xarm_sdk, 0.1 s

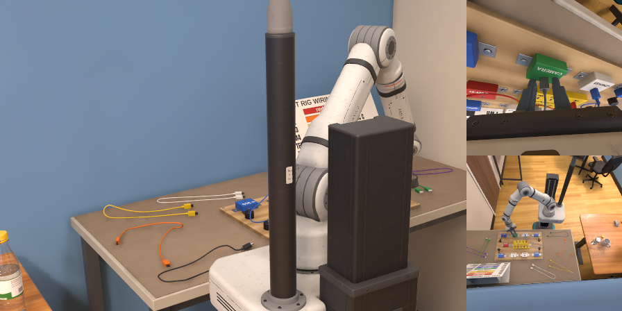R 375 -400 876, 45 31 -84, -56 83 0, 24. Base. Camera -1044 737 1576, 85 -43 -29, -46 -89 -3
arm.set_servo_cartesian([374.9, -400.2, 875.9, 179.8, 32.8, -145.7])
arm.set_gripper_position(184)
base.move(0.0, 0.0, 0.0)

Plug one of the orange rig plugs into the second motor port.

arm.set_servo_cartesian([371.8, -400.4, 890.6, 179.4, 33.2, -145.9])
